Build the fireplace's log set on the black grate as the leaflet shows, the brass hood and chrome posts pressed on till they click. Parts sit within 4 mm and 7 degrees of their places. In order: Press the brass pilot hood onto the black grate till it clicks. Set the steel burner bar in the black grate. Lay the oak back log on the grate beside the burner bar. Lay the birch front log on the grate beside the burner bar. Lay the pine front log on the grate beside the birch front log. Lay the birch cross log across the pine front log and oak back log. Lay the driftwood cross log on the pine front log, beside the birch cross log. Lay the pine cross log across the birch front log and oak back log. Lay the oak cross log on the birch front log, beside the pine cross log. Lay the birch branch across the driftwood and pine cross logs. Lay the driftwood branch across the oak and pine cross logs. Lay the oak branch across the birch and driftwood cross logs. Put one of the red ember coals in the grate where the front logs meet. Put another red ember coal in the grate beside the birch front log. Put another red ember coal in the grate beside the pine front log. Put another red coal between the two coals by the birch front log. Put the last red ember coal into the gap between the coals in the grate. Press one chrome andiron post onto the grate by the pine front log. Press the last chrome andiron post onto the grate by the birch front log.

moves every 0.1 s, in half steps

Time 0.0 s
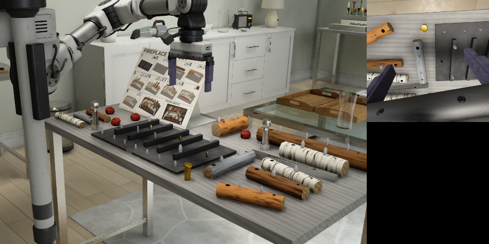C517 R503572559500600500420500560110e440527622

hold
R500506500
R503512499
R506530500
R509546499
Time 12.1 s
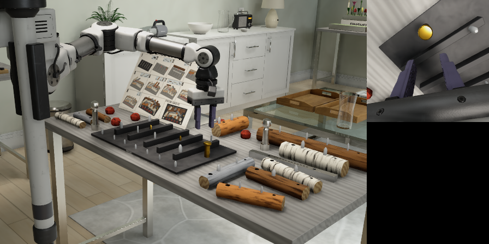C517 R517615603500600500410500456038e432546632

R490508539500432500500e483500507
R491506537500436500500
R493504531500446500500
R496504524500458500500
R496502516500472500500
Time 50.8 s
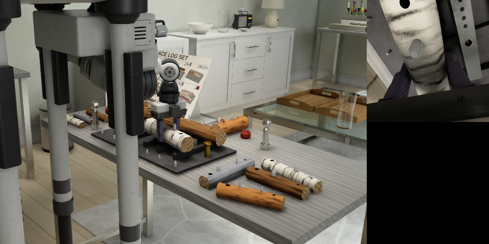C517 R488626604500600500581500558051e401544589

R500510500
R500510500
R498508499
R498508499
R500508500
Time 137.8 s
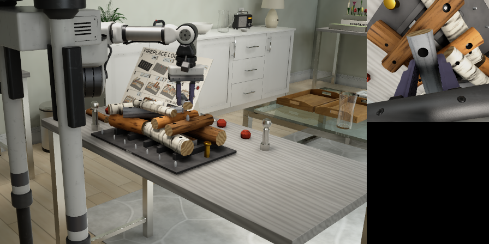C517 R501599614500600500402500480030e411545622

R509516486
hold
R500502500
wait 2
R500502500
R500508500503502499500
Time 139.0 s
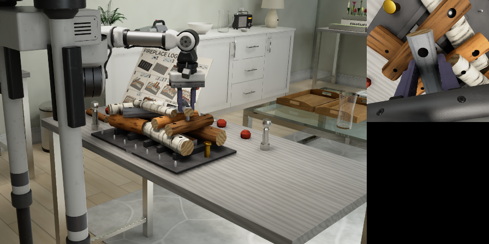C517 R502604613500600500402500481030e412547623

R500512500
R500512500
R500512500
R500512500
R500512500
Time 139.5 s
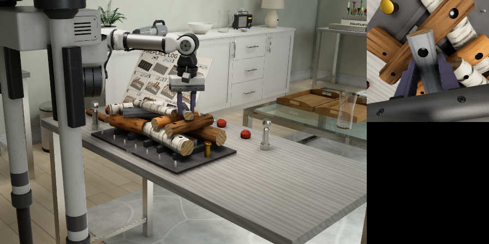C517 R502607613500600500402500481030e412549623

R500512500
R500512500
R500508500
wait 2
R500504500500500500510
R500502500500500500509
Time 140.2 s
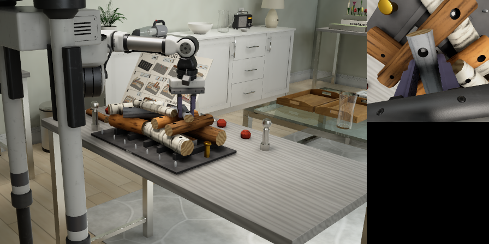C517 R502609613500600501402501481030e412549623

hold
hold
R500500500
hold
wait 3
R500490500499500502500
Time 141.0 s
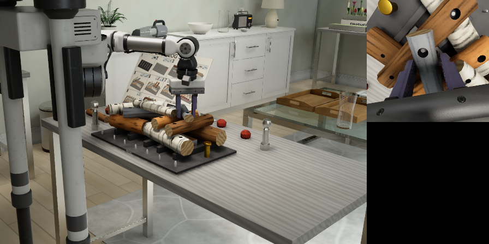C517 R502609613500600501402500481039e412549623

R500478500
R499460504
R496448511
R490444528498496499500
R481452546498494499500
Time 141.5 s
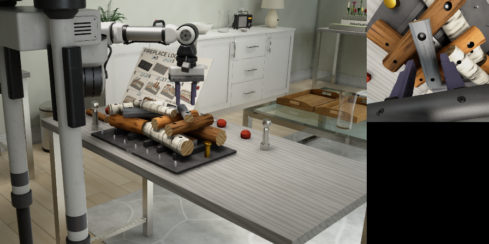C517 R500598616500600500402500480039e411545622

R471472570500492500500
R462492588502490501500
R455510601500488500500
R451518608500486500500
R445520606500486500500e469526493
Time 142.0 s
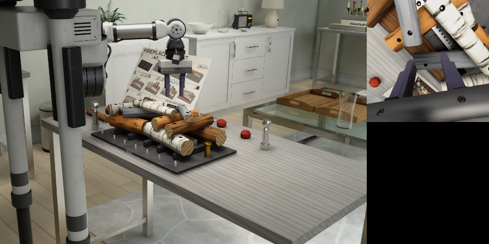C517 R490598639500600499404500471039e403546620

R438516603502486501500e471520492
R430512596502486501500
R421506591502484501508
R414504586500484500500
R409502582500486500500
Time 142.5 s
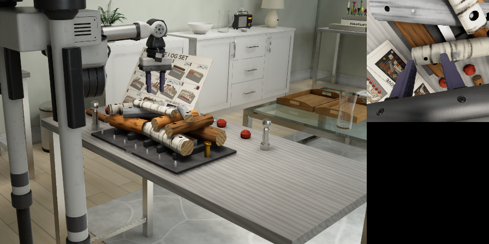C517 R471600662500600499409500459039e395549617

R408500580502486501500
R406500579502484501500
R406500579502484501500
R406504579502486501500
R408512573502486501500
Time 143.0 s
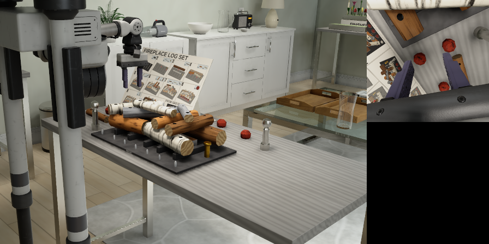C517 R448601682500600500415500448047e389550614

R409526565500486500500
R410544557500488500500
R412558549502488501500
R416568540502488501500
R420570533501490503500
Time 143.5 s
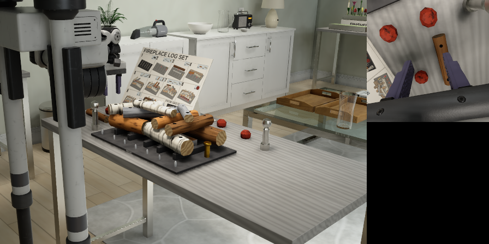C517 R426614694500600500421500439047e387556613

R431564526499492502500
R445552523502494501500
R463536514502496501500
R476522508
R490510505500498500500
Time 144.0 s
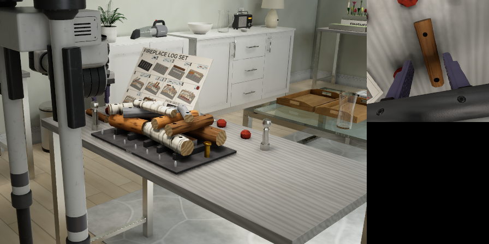C517 R415624698500600500423500436047e386561613

hold
hold
hold
R495508502
R492522506
R488544509
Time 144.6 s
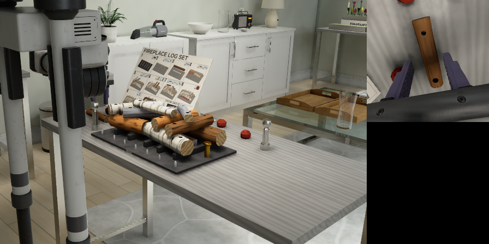C517 R414626699500600500424500435047e386563613

R488558510
R490560509
R496550505502500501500
R497534501
R498518499
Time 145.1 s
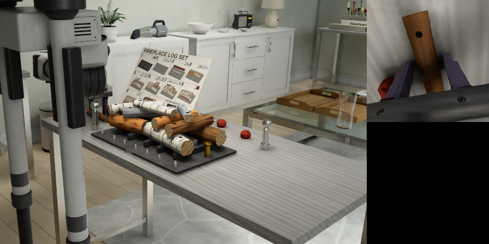C517 R413638701500600500424500435047e388569614

R499506502
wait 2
R500500500500500500460
R500500500500500500460
R500500500500500500460
hold
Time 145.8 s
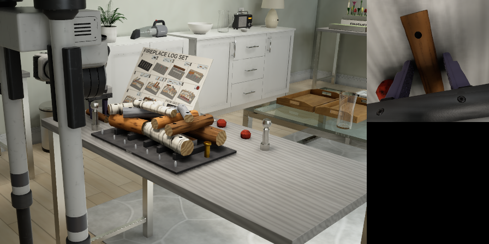C517 R412639701499600500424500435047e388569614

hold
R500500500500500500468
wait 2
R500494500
R500484500498500499500
R501466498
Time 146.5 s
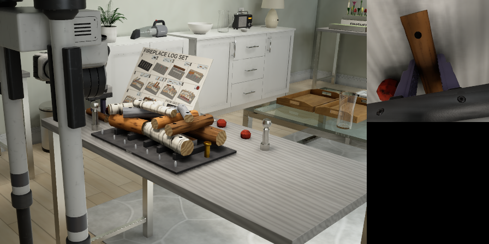C517 R412638701500600500424500435030e389569614

R504450499
R520434499500498500500
R537428496
R562430493500494500500
R581440488500492500500
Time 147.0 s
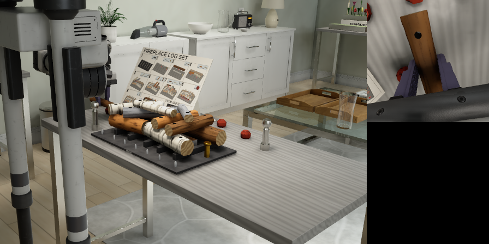C517 R419623700500600500425500434030e389561615

R598450482500492500500
R603456473500492500500
R600460457501490498500e511486506
R595458443499488497500
R587458429498488499500
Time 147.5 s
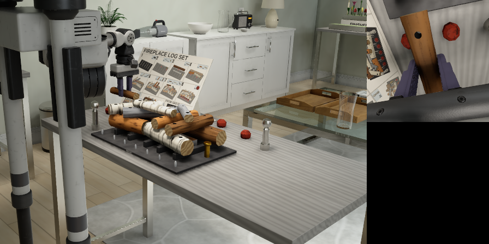C517 R443612692500600500431500427030e393556617

R581456421498488499500
R574458412500488500500
R567456409500488500500
R560458405498490499500
R549462405498490499500
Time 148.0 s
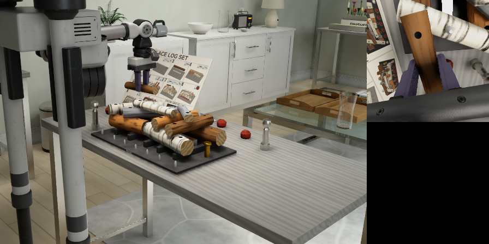C517 R461601670499600501439500421030e390549615

R535468415498492499500
R524476428498494499500
R514484450498496499500
R507490469
R503496486498498499500
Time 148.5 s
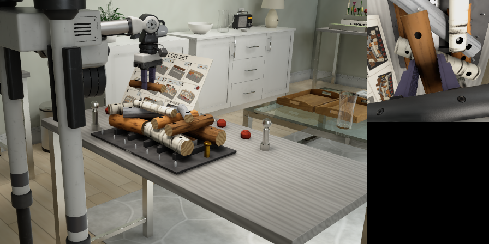C517 R467595654500600500443500418030e388545613

hold
R500500500
hold
hold
R506508496
R513518492503500499500
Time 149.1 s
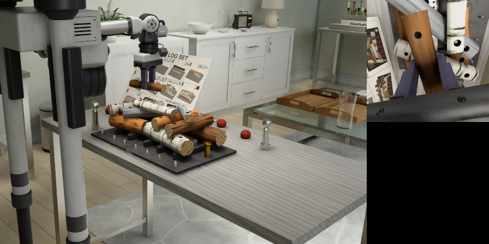C517 R467595654500600499443499418030e388546613

R520530486
R522536485
R517532489
R508522494
hold
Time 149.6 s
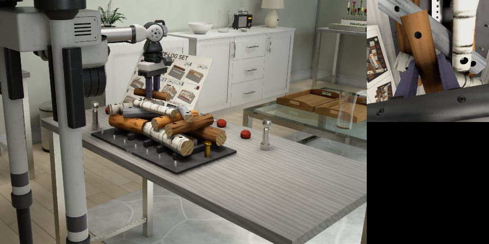C517 R472602651500600501443501418030e389549614

hold
R500500500
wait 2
R500500500499500502500
R500502500
R499506502
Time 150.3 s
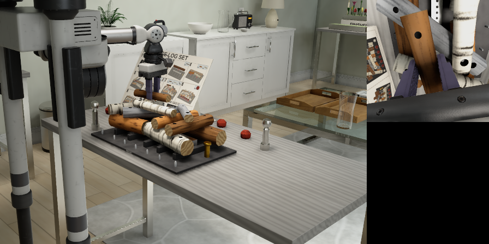C517 R472603651500600500443500418030e389549614

R499510502
R500512500
R500512500
R500512500
R500510500
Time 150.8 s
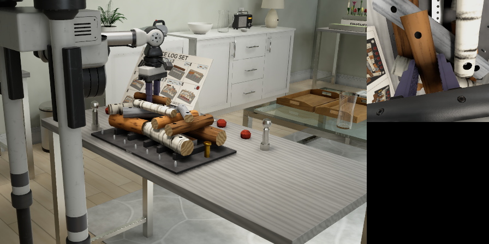C517 R472606651500600500443500418030e389550614

R500510500
R500512500
R500512500
R500512500
R500508500
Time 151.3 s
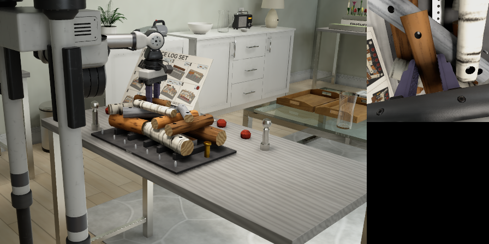C517 R472609651499600501443500418030e389551615

hold
hold
R500504500498500499510
R500502500498500499509
hold
hold
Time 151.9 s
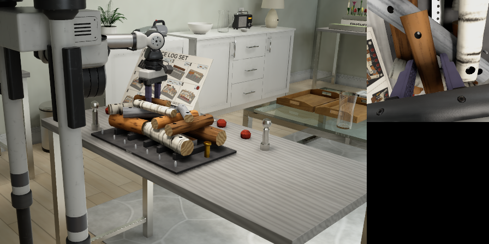C517 R472609651499600500443499418040e389551615

hold
hold
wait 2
R500490500
R501478498
R500456500
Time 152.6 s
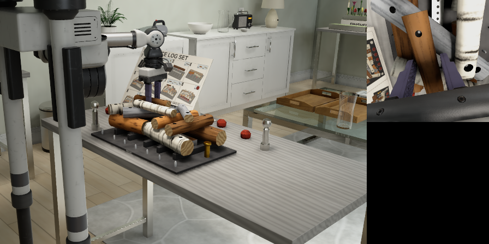C517 R472606651500600500443500418039e389551614

R504440499e504478499
R515432501
R530438498501498498500
R553458500
R571484498500498500500
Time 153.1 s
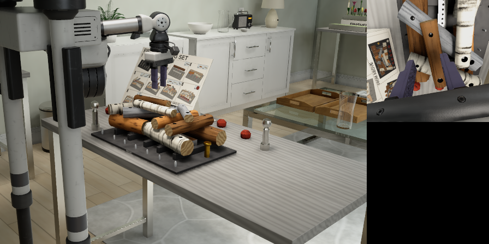C517 R479593651500600500444500417039e394545616

R592514499
R604534499
R613546500500498500500
R615548499500498500518
R613548498503498499500
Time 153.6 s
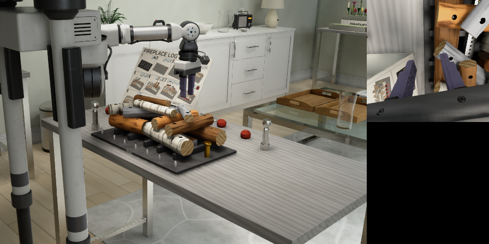C517 R506602651499600499445499417039e417547624

R613546498503498499500
R613546500
R613546500500498500500
R613546498501498498500
R613546498
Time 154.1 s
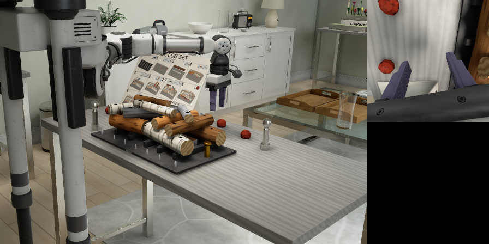C517 R534613650500600499446499416057e444553626

R611546499503498499500
R606542500
R591536501501498498500
R571528502
R546520502
